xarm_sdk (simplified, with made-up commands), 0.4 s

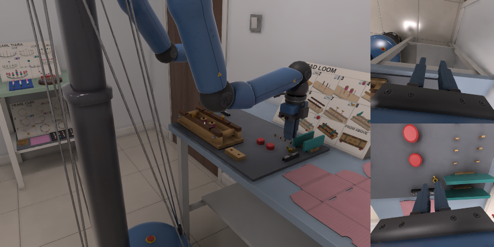R 500 -232 80, 0 0 -100, 99 11 0, 14. L 583 373 120, 0 0 -100, 100 -6 0, 29. Base. Camera -270 -829 515, 46 80 -39, 86 -51 -2
right.set_servo_cartesian([500.1, -232.2, 79.9, -179.9, -0.1, 96.5])
right.set_gripper_position(130)
left.set_servo_cartesian([583.3, 372.8, 120.4, 179.8, -0.1, 86.4])
left.set_gripper_position(262)
base.move(0.0, 0.0, 0.0)

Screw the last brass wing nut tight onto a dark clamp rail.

right.set_servo_cartesian([502.5, -237.1, 51.2, -180.0, 0.2, 97.3])
left.set_servo_cartesian([583.0, 373.1, 120.5, 179.8, 0.0, 86.4])
base.move(-0.1, 0.0, 0.0)
